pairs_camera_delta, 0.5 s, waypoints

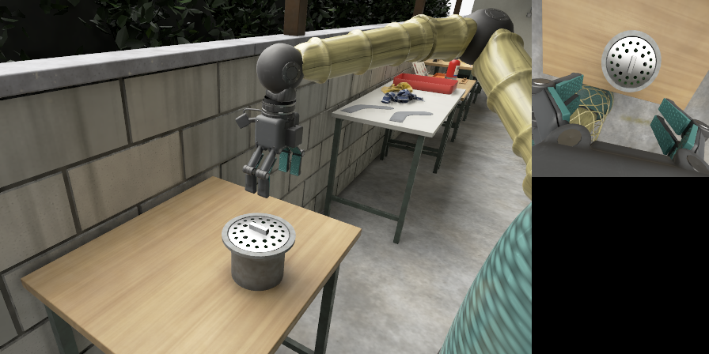R 18 12 750, -4 90 44, 56 -35 75, 112. Camera 622, 4 -90 -44

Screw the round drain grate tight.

done
